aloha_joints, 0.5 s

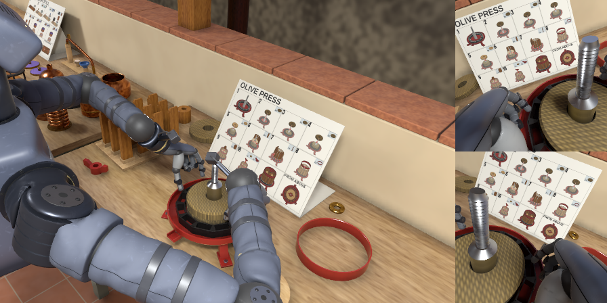R joints 67 55 -77 116 60 -53 57, 516 -126 124, -10 33 -94, 97 24 -2, 49, tips 15 3 124, 15 90 125, 7 44 74, -10 40 65, -22 39 59. L joints 71 37 -86 126 33 -84 111, 477 43 123, 7 -33 -94, -97 -24 2, 49, tips 15 -3 124, 15 -90 126, 6 -43 74, -10 -40 65, -21 -39 59. Torso joints 623. Base. Camera 4 -737 833, 50 66 -56, 81 -58 4
[1.236, 0.639, -1.503, 2.201, 0.584, -1.472, 1.929, 0.51, 0.015, -0.003, 0.124, 0.015, -0.090, 0.126, 0.006, -0.043, 0.074, -0.010, -0.040, 0.065, -0.021, -0.039, 0.059, 1.172, 0.962, -1.345, 2.017, 1.040, -0.917, 1.003, 0.51, 0.015, 0.003, 0.124, 0.015, 0.090, 0.125, 0.007, 0.044, 0.074, -0.010, 0.040, 0.065, -0.022, 0.039, 0.059, 0.623, 0.000, 0.000, 0.000]

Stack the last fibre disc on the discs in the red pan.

[1.297, 0.765, -1.496, 2.031, 0.680, -1.408, 1.814, 0.51, 0.015, -0.003, 0.124, 0.015, -0.091, 0.125, 0.006, -0.043, 0.074, -0.010, -0.040, 0.066, -0.021, -0.039, 0.059, 1.317, 1.011, -1.282, 2.103, 1.120, -1.127, 1.049, 0.51, 0.015, 0.003, 0.124, 0.015, 0.090, 0.125, 0.007, 0.044, 0.075, -0.010, 0.040, 0.066, -0.021, 0.039, 0.058, 0.622, 0.000, 0.000, 0.000]
